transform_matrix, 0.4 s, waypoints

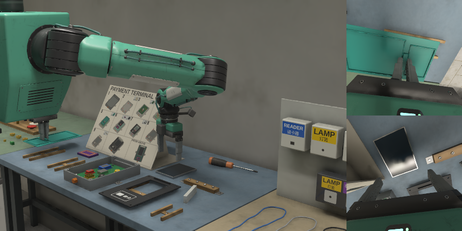R 554 -154 88, 0 0 -100, -21 -98 0, 110. L 380 425 71, 0 1 -100, -100 0 0, 10. Base. Camera -654 -1344 638, 70 68 -23, 70 -72 0
right matrix: 0.977 -0.214 0.004 0.554 -0.214 -0.977 -0.002 -0.154 0.004 0.001 -1.000 0.088; gripper: 0.110
left matrix: 0.002 -1.000 -0.002 0.380 -1.000 -0.002 0.012 0.425 -0.012 0.002 -1.000 0.071; gripper: 0.010
base: 0.000 0.000 0.000

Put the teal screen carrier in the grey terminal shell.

right matrix: 1.000 -0.025 0.008 0.597 -0.025 -1.000 0.001 -0.166 0.008 -0.001 -1.000 0.071
left matrix: 0.000 -1.000 -0.006 0.365 -1.000 -0.001 0.008 0.311 -0.008 0.006 -1.000 0.074; gripper: 0.000
